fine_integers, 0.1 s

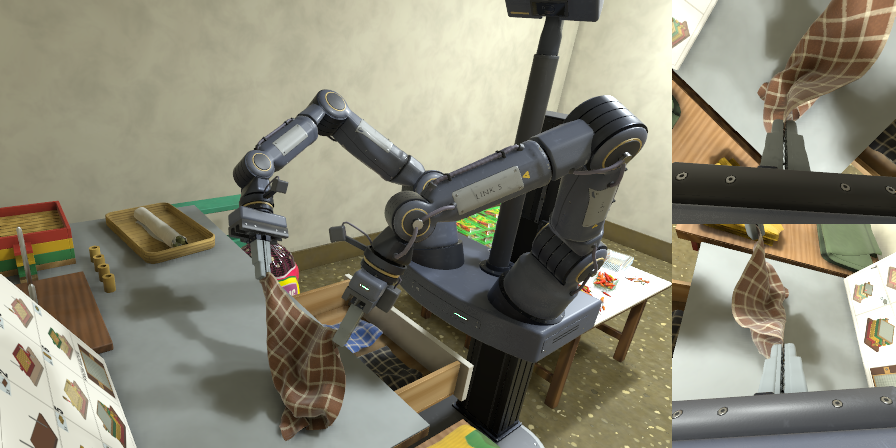R 615 -91 948, 27 70 -67, 93 1 38, 2. L 586 123 928, 41 -11 -91, -80 -52 -30, 2. Base. Camera 997 604 1390, -57 -72 -39, -80 59 7
61533,-9114,94780,-17104,-20189,-11169,172,58619,12300,92758,-25710,14782,-6327,172,0,0,0

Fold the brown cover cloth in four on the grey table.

61896,-10976,95877,-16879,-20455,-11635,186,59637,11353,94468,-24208,16484,-6635,0,2,-6,2
